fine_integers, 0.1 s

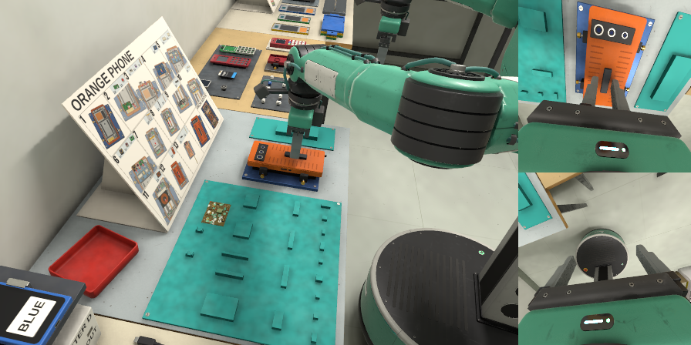R 440 -105 959, 0 0 -100, 0 -100 0, 110. L 566 250 864, 2 -1 -100, 16 -99 1, 24. Base. Camera 423 982 1406, 23 -73 -64, -94 -34 6
43955,-10507,95879,31399,2,-36,11000,56588,25030,86375,31250,2456,259,2374,0,0,0

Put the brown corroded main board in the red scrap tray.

43924,-10485,95889,31400,4,-17,11000,57744,27584,87571,31242,2459,1745,2374,-9,-10,-1
